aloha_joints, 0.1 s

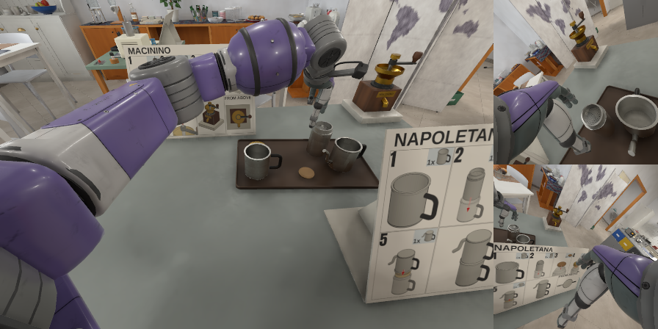R joints 140 52 -52 112 -93 115 -125, 447 -213 379, 0 0 -100, 100 0 0, 96, tips 15 -12 123, 21 106 124, 4 106 125, -13 107 122. L joints 119 34 -76 74 56 -76 49, 701 190 134, 0 0 -100, -99 -16 0, 78, tips 15 0 124, 24 -93 126, 6 -93 125, -10 -40 67. Torso joints 329. Base. Head 37 43. Camera 179 49 414, 58 44 -69, 60 -80 0
[2.074, 0.596, -1.321, 1.292, 0.976, -1.321, 0.852, 0.81, 0.015, 0.000, 0.124, 0.024, -0.093, 0.126, 0.006, -0.093, 0.125, -0.010, -0.040, 0.067, 2.450, 0.912, -0.901, 1.958, -1.625, 2.011, -2.179, 1.00, 0.015, -0.012, 0.123, 0.021, 0.106, 0.124, 0.004, 0.106, 0.125, -0.013, 0.107, 0.122, 0.329, 0.000, 0.000, 0.000, 0.645, 0.758]

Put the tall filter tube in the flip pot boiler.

[2.072, 0.582, -1.323, 1.279, 0.968, -1.322, 0.862, 0.81, 0.015, 0.000, 0.124, 0.024, -0.093, 0.125, 0.006, -0.093, 0.125, -0.009, -0.040, 0.066, 2.449, 0.913, -0.901, 1.958, -1.625, 2.010, -2.179, 1.00, 0.015, -0.012, 0.123, 0.021, 0.106, 0.124, 0.004, 0.106, 0.125, -0.013, 0.107, 0.122, 0.329, 0.000, 0.000, 0.000, 0.645, 0.757]
